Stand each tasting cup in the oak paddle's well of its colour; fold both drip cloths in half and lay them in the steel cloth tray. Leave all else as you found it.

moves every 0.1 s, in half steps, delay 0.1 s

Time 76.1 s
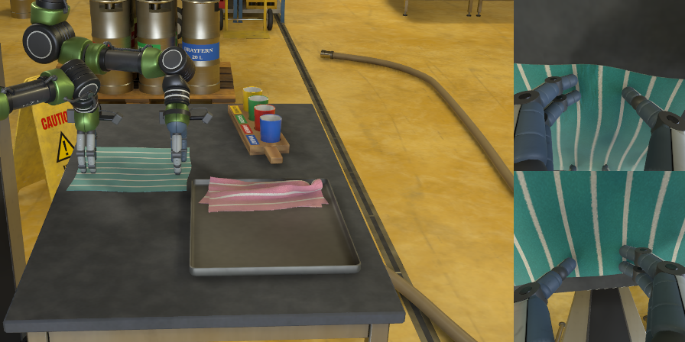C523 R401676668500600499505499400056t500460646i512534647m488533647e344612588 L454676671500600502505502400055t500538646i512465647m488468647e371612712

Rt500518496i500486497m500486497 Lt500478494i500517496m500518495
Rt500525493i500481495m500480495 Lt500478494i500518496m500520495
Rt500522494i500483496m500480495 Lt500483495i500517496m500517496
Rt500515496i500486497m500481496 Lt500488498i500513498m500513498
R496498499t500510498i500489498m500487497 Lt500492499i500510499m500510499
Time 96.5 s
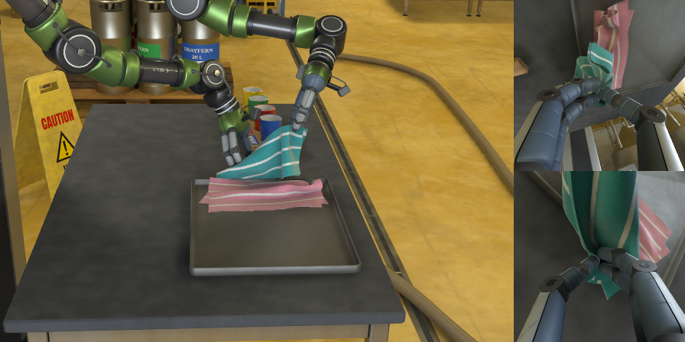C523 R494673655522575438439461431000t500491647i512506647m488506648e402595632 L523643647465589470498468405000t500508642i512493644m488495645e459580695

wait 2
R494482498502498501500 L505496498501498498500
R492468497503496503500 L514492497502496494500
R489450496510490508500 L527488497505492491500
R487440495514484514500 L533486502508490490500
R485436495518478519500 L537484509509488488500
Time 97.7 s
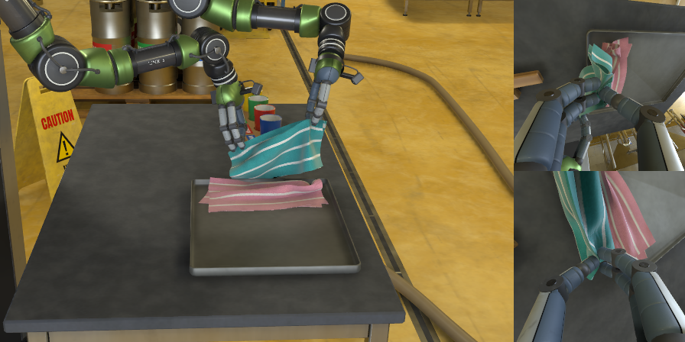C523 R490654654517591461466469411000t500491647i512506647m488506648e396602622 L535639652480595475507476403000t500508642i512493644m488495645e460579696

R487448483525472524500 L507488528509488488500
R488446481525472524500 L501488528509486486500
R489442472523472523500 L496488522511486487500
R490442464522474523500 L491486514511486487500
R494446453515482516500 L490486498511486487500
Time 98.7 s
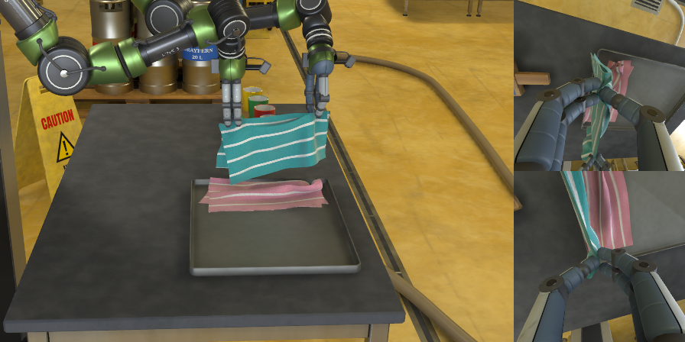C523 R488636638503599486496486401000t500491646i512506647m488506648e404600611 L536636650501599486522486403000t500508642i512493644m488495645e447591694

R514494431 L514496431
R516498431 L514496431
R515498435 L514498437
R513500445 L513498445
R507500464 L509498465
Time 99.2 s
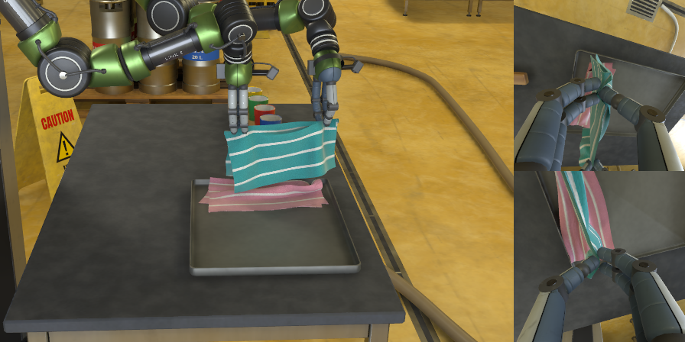C523 R492635624503599486496486401000t500491646i512506647m488506648e406599606 L540636636503599488523487404000t500508642i512493644m488495645e451586687

R502500482
L498498495
hold
hold
hold
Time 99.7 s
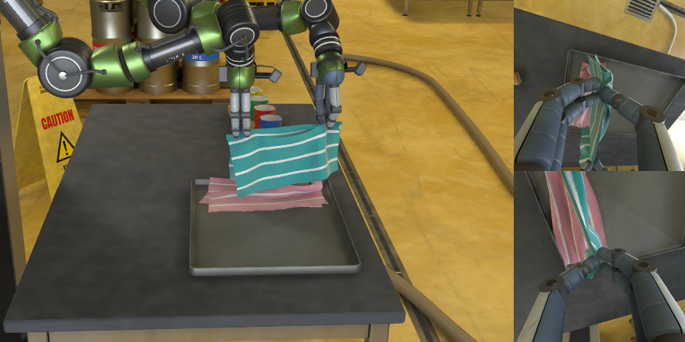C523 R493635622503599485496486401000t500491646i512506647m488506648e406599606 L540635634503599487523487404000t500508642i512493644m488495645e452585685

hold
hold
R497498501 L499498502
hold
L499498502
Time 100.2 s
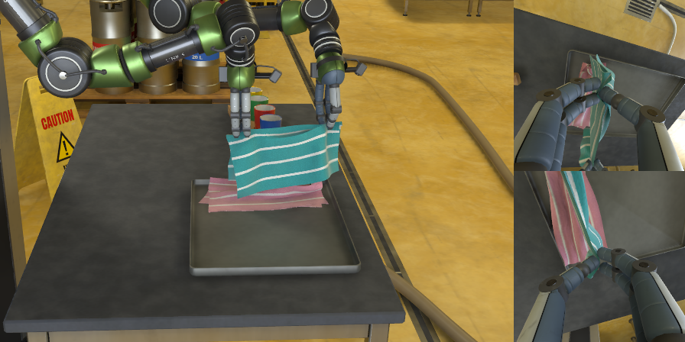C523 R493635622503599485496486401000t500491646i512506647m488506648e406599606 L540636634503599487523487404000t500508642i512493644m488495645e452585685

hold
hold
L498498499
hold
B502496498
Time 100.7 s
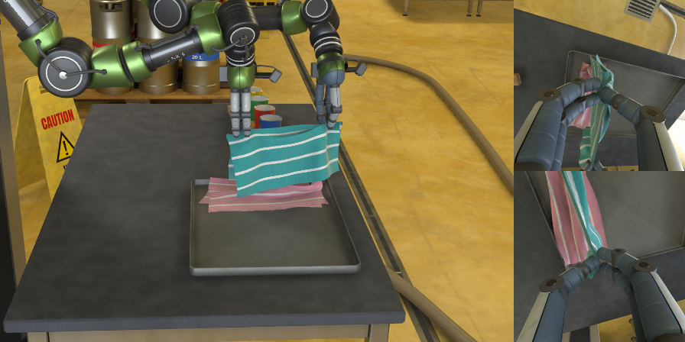C523 R493635622503599485496485401000t500491646i512506647m488506648e406599606 L540636634503599487523487404000t500508642i512493644m488495645e452585685

B506486492
R497500497 B511472484
B516460478
B520451473
B522445470
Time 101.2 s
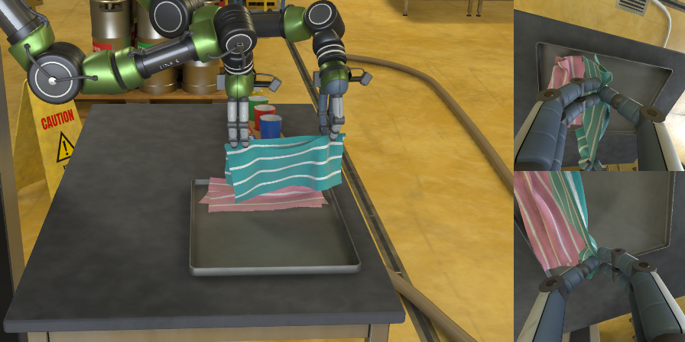C523 R492636596502599485489485402000t500491646i512506647m488506648e404599585 L540636605502599487517487402000t500508642i512493644m488495645e455585661

B522445469
B520450472
B517458476
B513468482
B508481489
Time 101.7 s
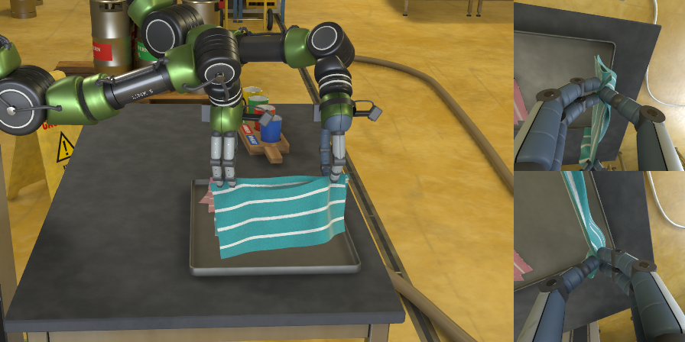C523 R486636554501599486480486403000t500491646i512506647m488506648e398599553 L535636558501599488508488401000t500508642i512493644m488495645e456585624

hold
hold
hold
hold
hold
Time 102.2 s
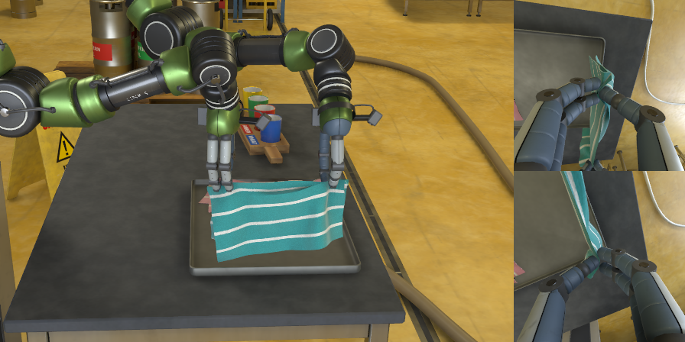C523 R486635554501599485479485403000t500491646i512506647m488506648e398599551 L535635558501599487507487401000t500508642i512493644m488495645e456585622

hold
hold
hold
hold
hold
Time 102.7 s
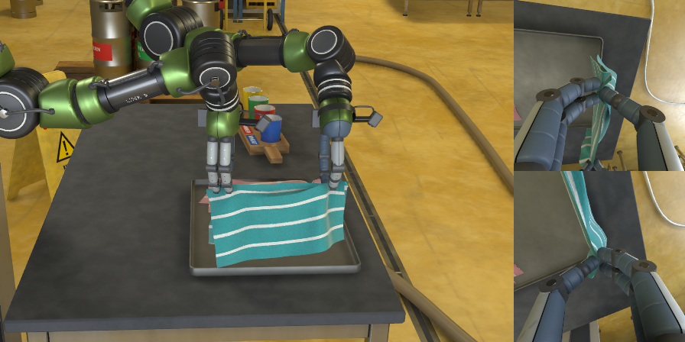C523 R486636552501599485479486403000t500491646i512506647m488506648e398599551 L535636556501599487507487401000t500508642i512493644m488495645e456585622

hold
hold
hold
hold
hold
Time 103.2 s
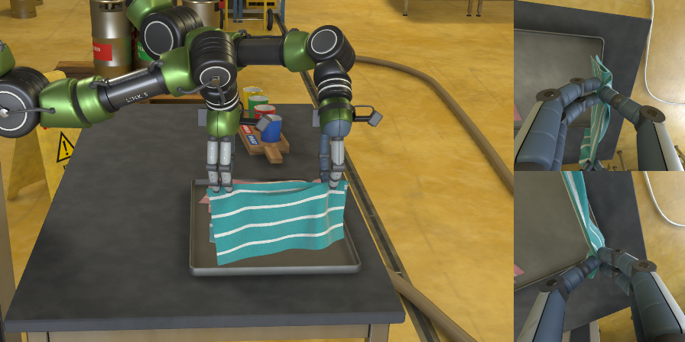C523 R486636552501599485479486403000t500491646i512506647m488506648e398599551 L535636556501599487507487401000t500508642i512493644m488495645e456585622

R495502502499490502500 L495502502
R493506502499478502500 L492506504
R493508502501470504500 L490508503
R493510502501468504500 L490508503
R493510502501468504500 L490510503
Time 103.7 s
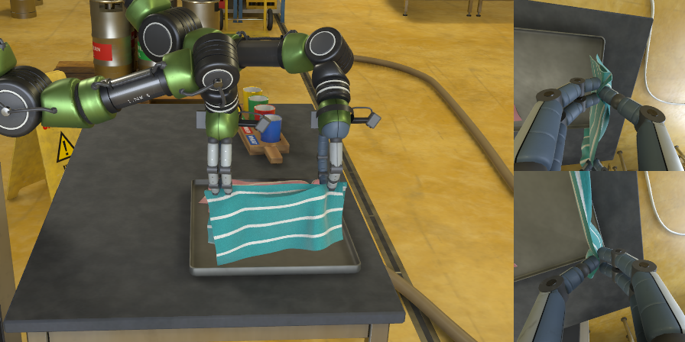C523 R485637553501599485494485401000t500491646i512506647m488506648e399598551 L534637557501599487507487401000t500508642i512493644m488495645e455586622

R490510503499468504500 L492510504
R490508503499468504500 L492510504500498500500
R490508503501468504500 L492508504
R493506502501478503500
L496502501
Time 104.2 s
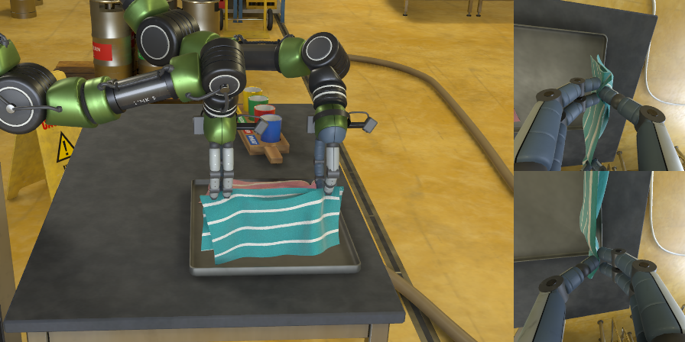C523 R484639553501599485516485402000t500491646i512506647m488506648e401597551 L533639558501599487508487401000t500508642i512493644m488495645e454588623

R498500499500496500500 L498500499501500498500
hold
hold
hold
hold
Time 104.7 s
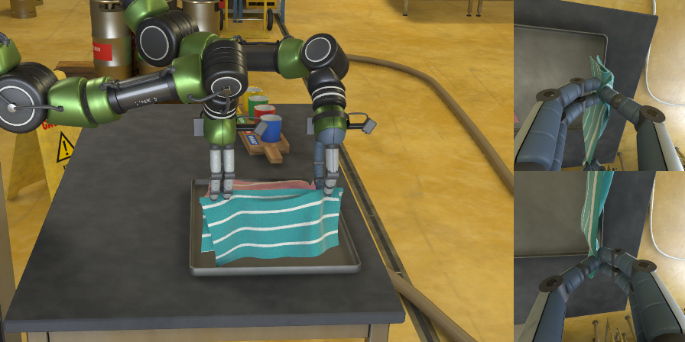C523 R484640553501599485518485403000t500491646i512506647m488506648e401597551 L533640557501599487508487401000t500508642i512493644m488495645e454588623

hold
R495520513496500501500 L497518514496500501500
R497540526492500499500 L497540526494500500500
R497556544490500498500 L497556544490500498500
R498558552488500498500 L498558552488500498500
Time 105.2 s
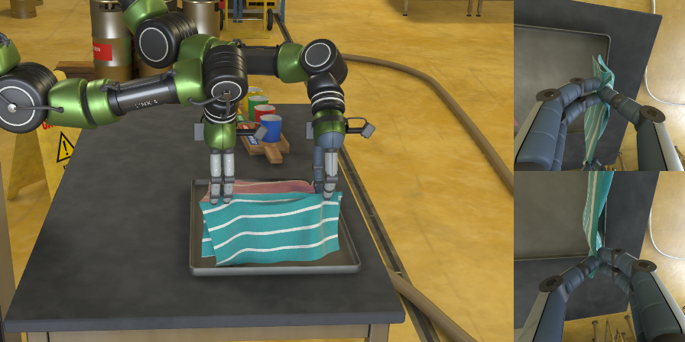C523 R484645556502598482518482403000t500491646i512506647m488506648e400597553 L533645561501599484507484402000t500508642i512493644m488495645e453590626

R497558561488500498500 L500558559487500500500
R496558563487500500500 L499556561487500500500
R496558563487500500500 L498556563487500500500t500487493
R498558563488500498500 L501556562488500498500
R498556563488500498500 L499556561488500498500
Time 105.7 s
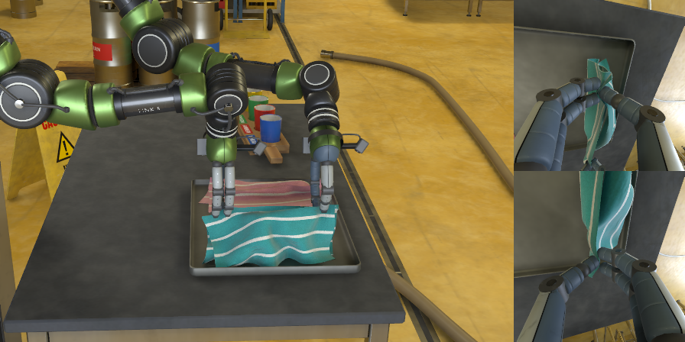C523 R484657569502596473518473405000t500491646i512506647m488506648e400598560 L533658574502597475507475403000t500508642i512493644m488495645e450595634

R498556563488500498500 L499554561488500498500
R496556563488500498500 L498554563487498500500
R497556561488500498500 L499556561487498500500
R498552559490498498500 L499552557490500498500
R496546552492500499500 L499546551490500498500
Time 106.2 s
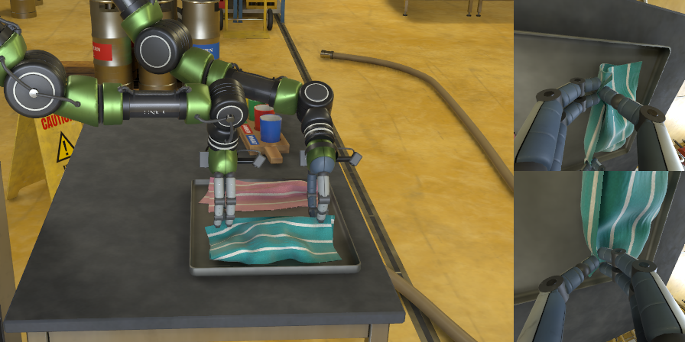C523 R485670582502593464518464408000t500491646i512506647m488506648e403595568 L533670587503594467507466406000t500508642i512493644m488495645e450596641

R498530535494500498500 L498528535
R496516518 L498514518
hold
Li500511496
hold
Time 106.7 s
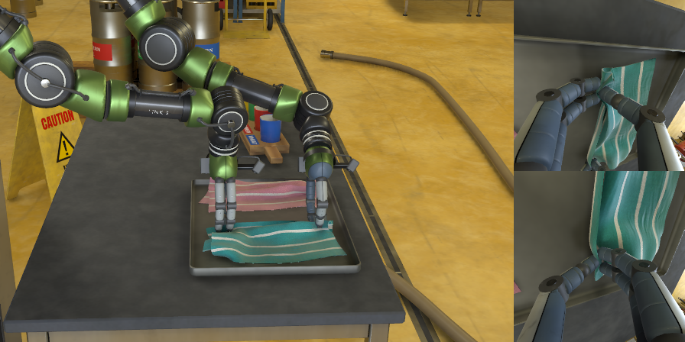C523 R485674587503592461517462409000t500491646i512506647m488506648e405593571 L533674591503593464507464407000t500508642i512494644m488495645e451595643

hold
Lt500486493
R496496499 L498494499i500510495
R497478486 L498478487
R497458473502502501500 L497456473503500499500m500514493
R498436459504502499500 L496434458504500499500
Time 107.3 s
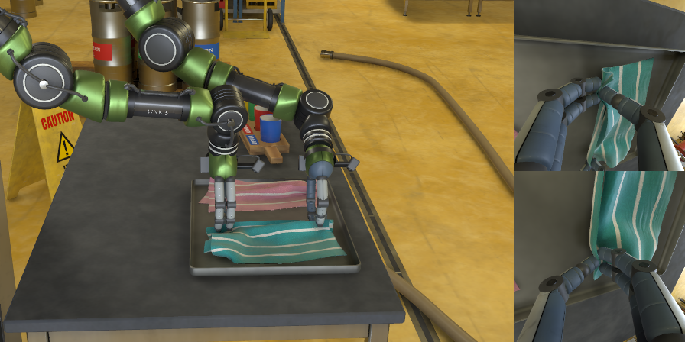C523 R485671585503592462517462409000t500491646i512506647m488506648e404594570 L534671589503593464507464407000t500508642i512494644m488495645e450596643

R497424450504504499500 L498422448
R495418443504504499500 L497416444504500499500
R496416441504504499500 L498416442504500501500
R497418439504504499500 L498418442504500499500
R499418438 L498418440504500499500
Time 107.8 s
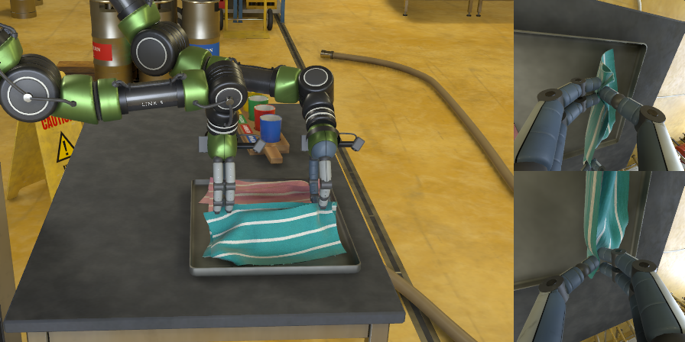C523 R485654574503594465514465407000t500491646i512506647m488506648e400597563 L534654578503594467507467406000t500508642i512494644m488495645e448597638

R497426433504504499500 L497424433504500499500
R497432427 L497430427504500501500
R498442418504504499500 L498440416504500501500
R498452412504504499500 L499450410504500501500
R500468406504504499500 L500466406504500499500
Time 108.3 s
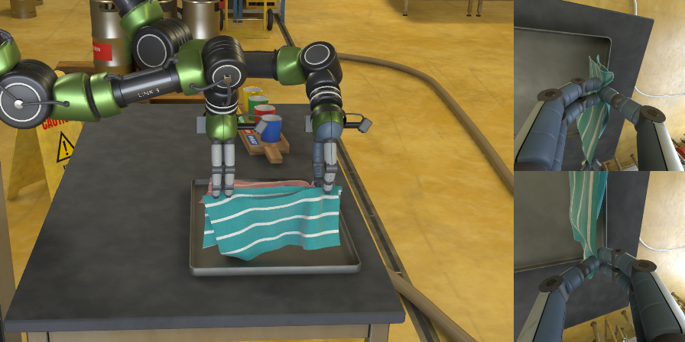C523 R485641558502595469512469406000t500491646i512506647m488506648e400598557 L534641562502596470507470405000t500508642i512494644m488495645e451592630

R501482403504504499500 L501480404504500499500
R502494407 L502494407504500499500
R501502415503502499500 L501502415504500499500
R500504441 L500504442
L498500470
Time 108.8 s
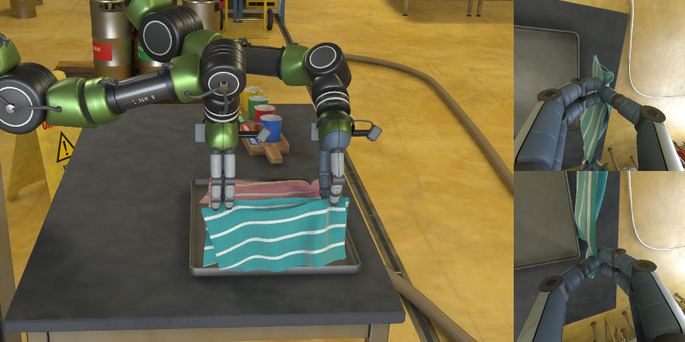C523 R486640539502596471510471405000t500491646i512506647m488506648e401597549 L534639544502597474507474404000t500508642i512494644m488495645e457583619

R497498490500502500500
hold
hold
hold
hold
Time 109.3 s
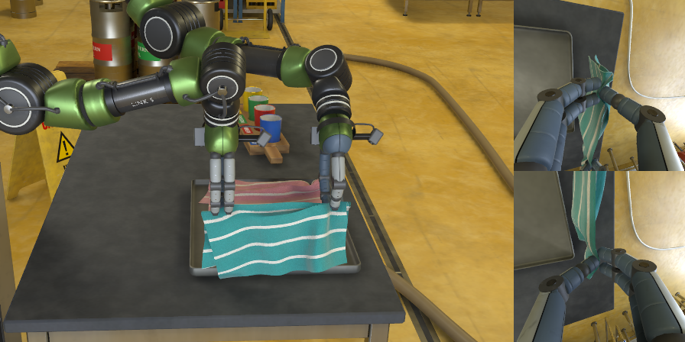C523 R486639538502596471509471405000t500491646i512506647m488506648e401597548 L534639543502596474507474404000t500508642i512494644m488495645e457582618

hold
hold
hold
hold
hold
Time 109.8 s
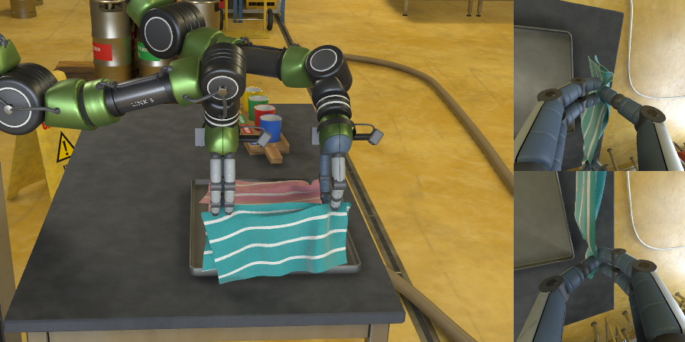C523 R486639538502596471509471405000t500491646i512506647m488506648e401597548 L534639542502596474507474404000t500508642i512494644m488495645e457582618

hold
L497498501
hold
hold
hold
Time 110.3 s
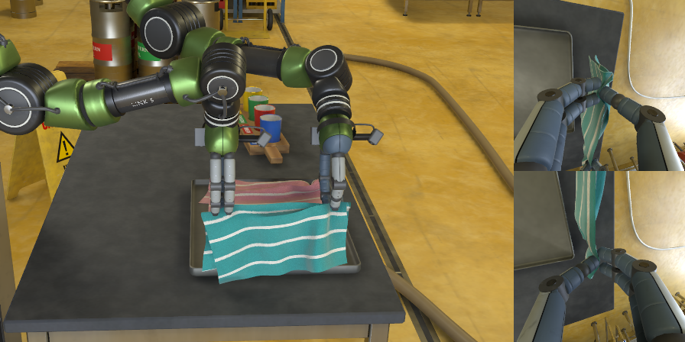C523 R486639538502596471509471405000t500491646i512506647m488506648e401597548 L534639542502596474507474404000t500508642i512494644m488495645e457582618

hold
hold
hold
hold
hold
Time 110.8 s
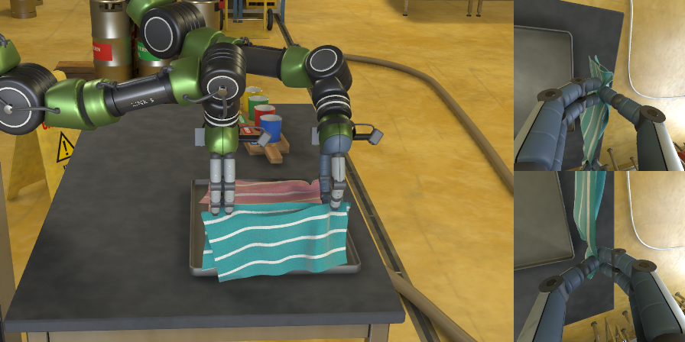C523 R486639538502596471509471405000t500491646i512506647m488506648e401597548 L534639543502596474507474404000t500508642i512494644m488495645e457582618

hold
hold
hold
hold
R496516494 L496516494
R493534491498500499500 L493534491498498499500
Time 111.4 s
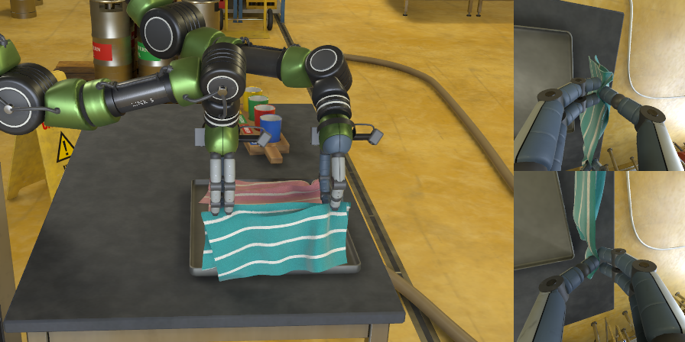C523 R486640538502596471509471405000t500491646i512506647m488506648e401597548 L534640542502596474507474404000t500508642i512494644m488495645e457582618

R491550497 L491550497
R490554511496500499500 L491552512496500499500
R490544533 L492542533
R492532550496498499500 L492530550496500501500
R495518562 L495516562
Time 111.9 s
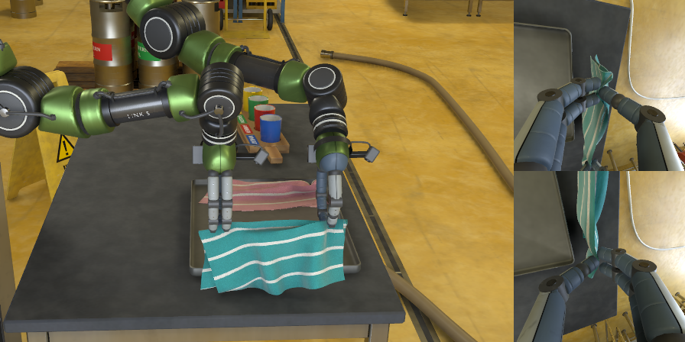C523 R484649540502595470509470405000t500491646i512506647m488506648e398599550 L533649544502596472507472404000t500508642i512494644m488495645e456584620

R497510567496500499500 L495510566
R497508567 L499508568496500499500
R497510567497500501500 L500508566
R498512565498500499500 L499512568
R500514566498500499500 L500512566498500499500
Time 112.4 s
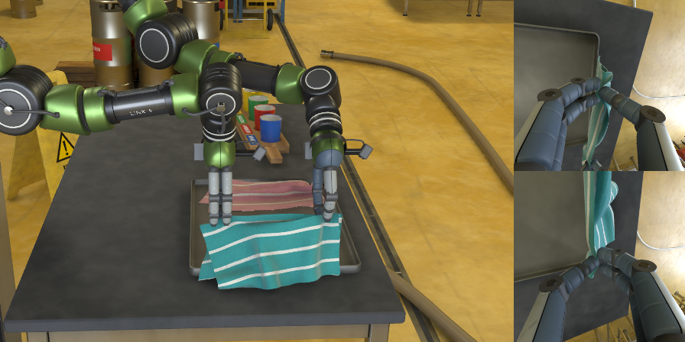C523 R484652554502594467509467406000t500491646i512506647m488506648e398599556 L533652558503595470507470405000t500508642i512494644m488495645e452591629

R498518563498500499500 L500518566497500501500
R499522561496500499500 L498522563496500501500
R498528559 L498528559
R496532558498500499500 L497532556
R497536556498500499500 L497536554498500499500
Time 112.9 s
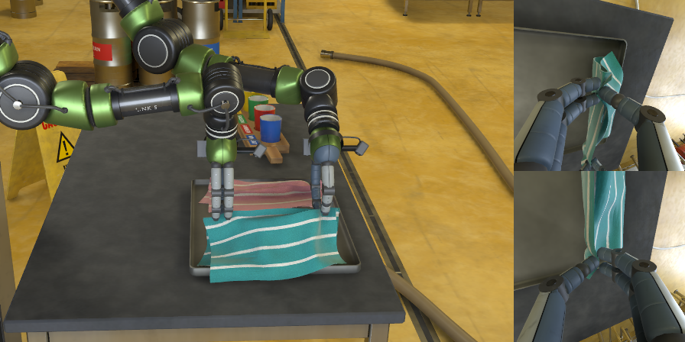C523 R485657567503594465509465407000t500491646i512506647m488506648e398599561 L533657572502595467507467406000t500508642i512494644m488495645e450595635

R496538552 L498540552
R497542550498498499500 L499542551496500499500
R497544548496500499500 L497542548
R497544550 L497542550
R495542549498500499500 L497542550498500499500
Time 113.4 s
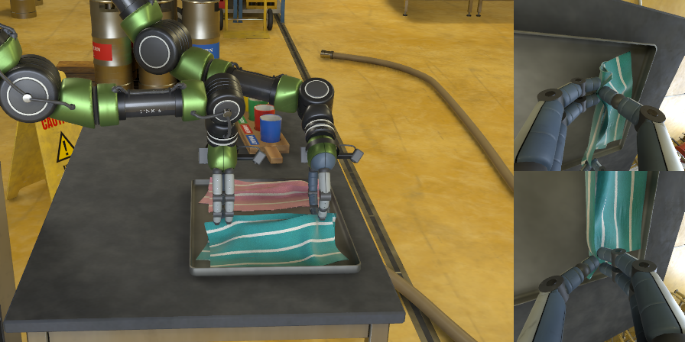C523 R485666578503593463509463408000t500491646i512506647m488506648e401597567 L533666583503594466507465406000t500508642i512494644m488495645e450596640

R495538549498498499500 L497538550496498499500
R494534547 L496534547
R495524532498500499500 L495522532
L496510516500500500500
hold
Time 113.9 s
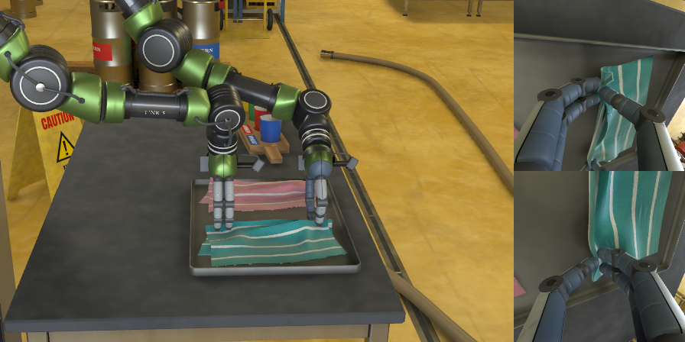C523 R484674588503592461509461408000t500491646i512506647m488506648e403594571 L533674592503593464508463407000t500508642i512494644m488495645e450596644

hold
hold
R496486492498500499500 L498484493498500499500
R497472486496500499500 L498472487496500501500
R497462478494500500500 L497462480494500500500
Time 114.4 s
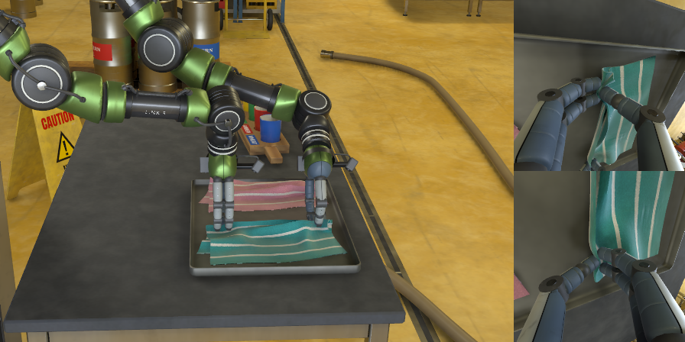C523 R484673587503592461509461409000t500491646i512506647m488506648e403594571 L533673592503593463508463407000t500508642i512494644m488495645e450597644

R497458473494500500500 L497458473492500499500
R496458469492500499500 L498458470492500499500
R497462467492500499500 L498460465492500499500
R498466465492500499500 L498464465494500500500
R498470465494500500500 L498470465494500500500
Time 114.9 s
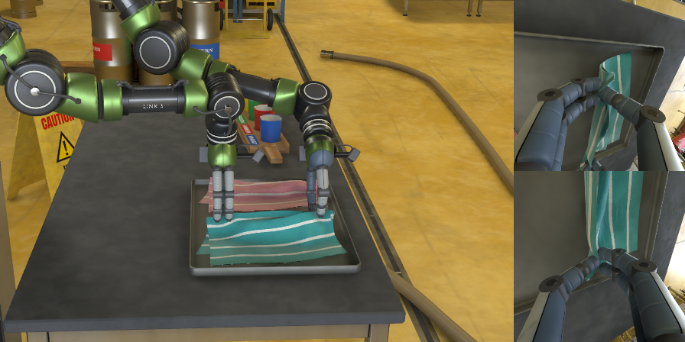C523 R485665581504590456509456411000t500491646i512506647m488506648e400596569 L533665586503591458507458409000t500508642i512494644m488495645e448598642

R497478473 L499478474
L499488485496500499500
R498494495498500499500 L498494495
hold
hold
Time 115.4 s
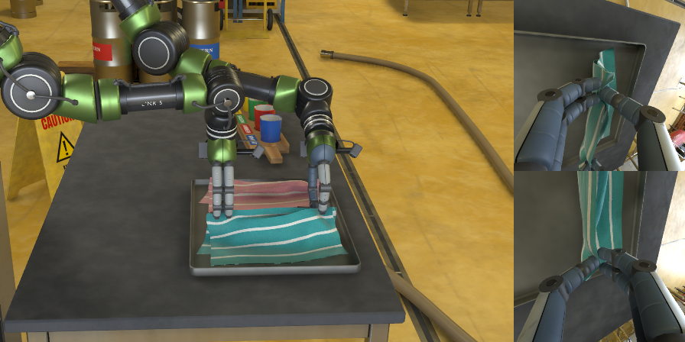C523 R485662577504589454509454412000t500491646i512506647m488506648e400597568 L533662582504590456507456411000t500508642i512494644m488495645e448597642

hold
R498490489498500499500 L500488489498500499500
R498480476496500499500 L500478477
R499470468494500500500 L501468468496500501500
R500468464494500500500 L500466464494500500500
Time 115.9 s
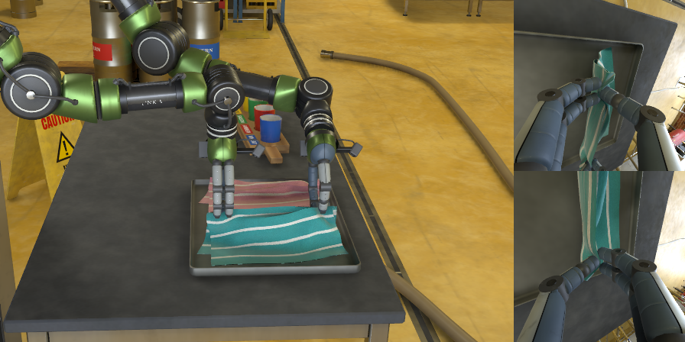C523 R485660575504588453509452412000t500491646i512506647m488506648e399597567 L534660580504589455507455411000t500508642i512494644m488495645e448597641

R500466464494500500500 L500466464
R500468466 L500468466494500498500
R498478476496500499500 L498476476
L498486487
L498494495498500499500
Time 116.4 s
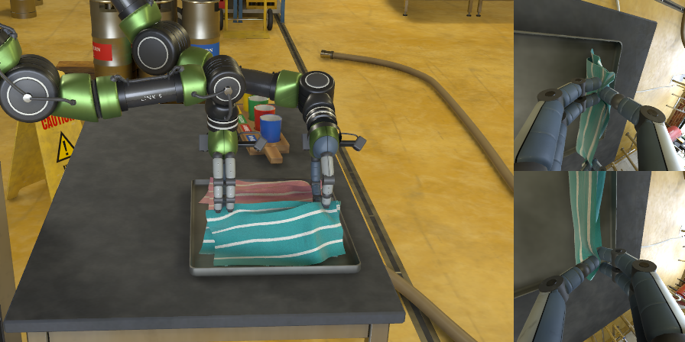C523 R485654569504586450508449414000t500491646i512506647m488506648e399598565 L534654573504588452507452413000t500508642i512494644m488495645e449597639

L498496499
hold
hold
hold
R494508517502500501500 L496508518504500501500
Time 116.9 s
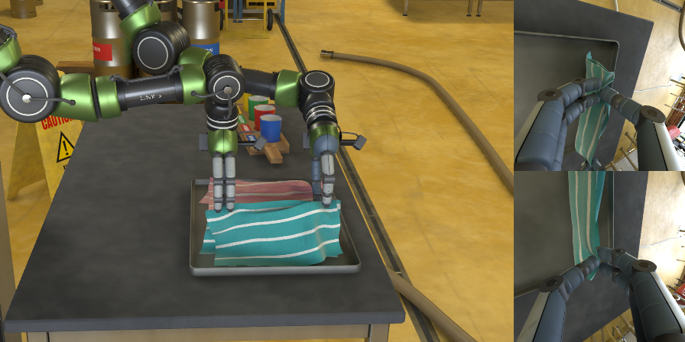C523 R485654569504586449508449414000t500491646i512506647m488506648e399598565 L534654573504587451507451413000t500508642i512494644m488495645e449597639

R493518536506500502500 L495520537506500500500
R492530550508500501500 L494532551508500501500
R494538553510500502500 L494538553508500501500
R494544553511500500500 L494542551510500502500
R495548549511500500500 L495548549510500502500
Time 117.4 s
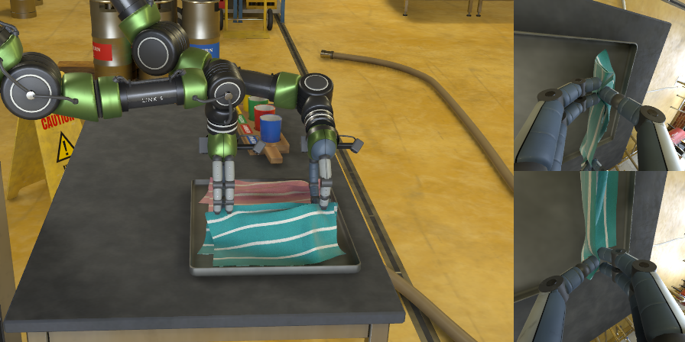C523 R485660578503589454509454412000t500491646i512506647m488506648e400597568 L534660582503590456507456411000t500508642i512494644m488495645e448598642

R494550545511500500500 L494550545511500500500
R493552542511500500500 L494552545511500500500
R494552540511500500500 L494550540511500500500
R493550536509500499500 L496546535508500501500
R496534524506500500500 L496532524506500500500
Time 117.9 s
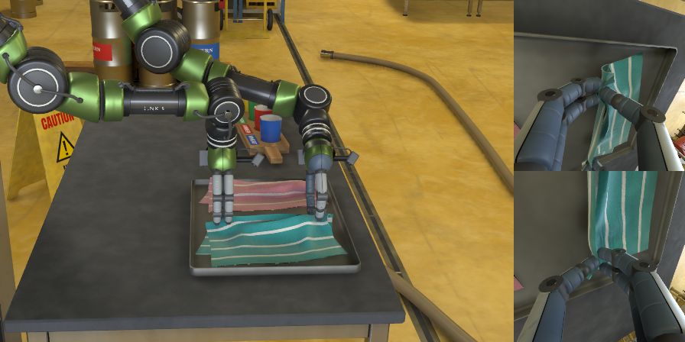C523 R484671587503592460509460409000t500491646i512506647m488506648e402595571 L533672592503593462507462408000t500508642i512494644m488495645e450597644

hold
hold
hold
hold
R496498499t500521488i500486492m500483490 Lt500489495i500507496m500511495
R496496499t500503495i500502497m500500496 L498496499t500504501i500493501m500495500
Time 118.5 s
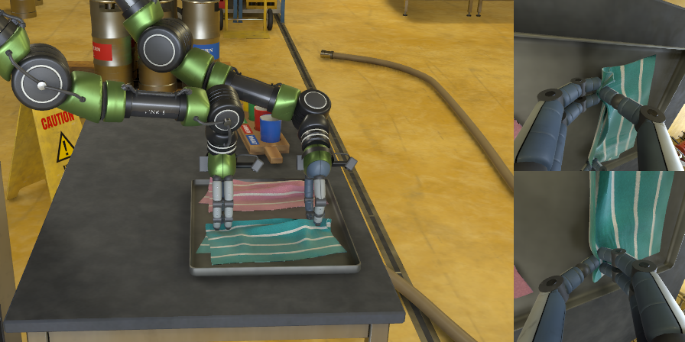C523 R484674589503592461509461408000t500491646i512506647m488507648e403594571 L533674593503593464507464407000t500508642i512494644m488495645e450596644

Rt500481499i500517499m500515498 L498494499t500521503i500479502m500480501
R496494499t500474500i500522500m500521499 L498492499t500527504i500478503m500473502
R498494499t500475501i500523501m500522501 L496492499i500479501
R497488501i500516500m500517500 L496488501m500487500
R497470509t500489500i500508500 L495472507
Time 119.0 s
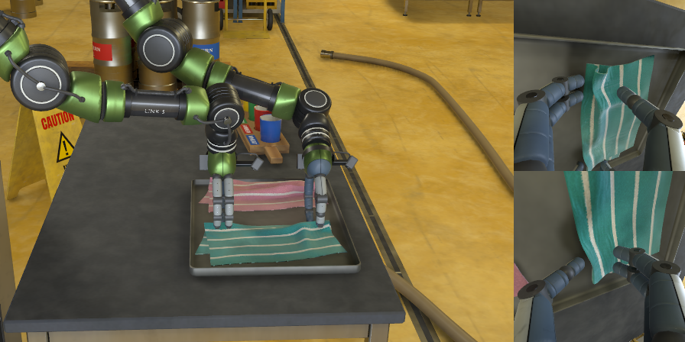C523 R484672589503592461509461408044t500469645i512531646m488529647e403594571 L533673593503593464507464407049t500534646i512469646m488469647e450597644

R495450515502500501500t500492501 L496454516
R496436505509500499500t500498500 L496434518504498501500
R497438484517502500500t500502500 L494426517508498501500
R499454455527504501500t500503500 L495428526515498501500
R502472437535504502500 L494438540518496502500
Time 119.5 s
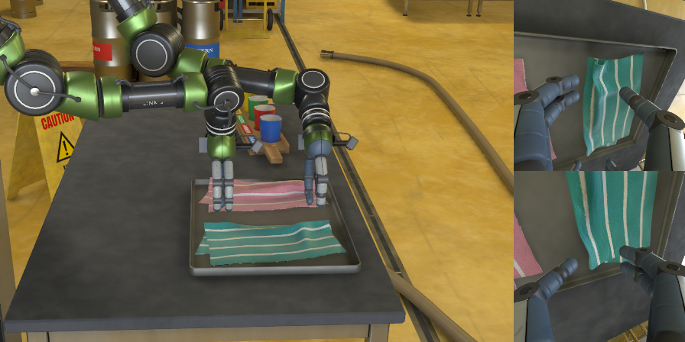C523 R484662588502595469508469405053t500464645i512533646m488534646e400597568 L532661597503595467508467406052t500535646i512466646m488466646e445600646

R503486427539504504500 L496456558522496504500
R502496424539504504500 L495474573524496504500
R502502424539504504500 L495488579526496503500
R502510429540504502500 L494494581525496503500
R501522432540504502500 L493496578525496503500
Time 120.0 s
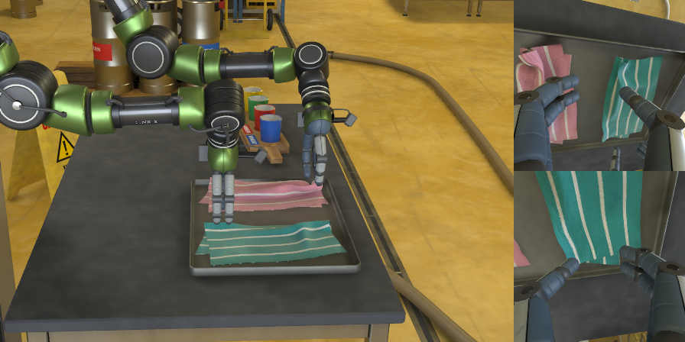C523 R485661573500600498506498400052t500465645i512533646m488534646e399598556 L532655612501599484512484402052t500535646i512466646m488466646e443602648

R500534442539506504500 L492498574525496503500
R500542460533504503500 L493498561521496501500
R498546476525504501500 L496500547516496502500
R498538489515502499500 L496500535510498502500
R498530495 L496502524508498501500
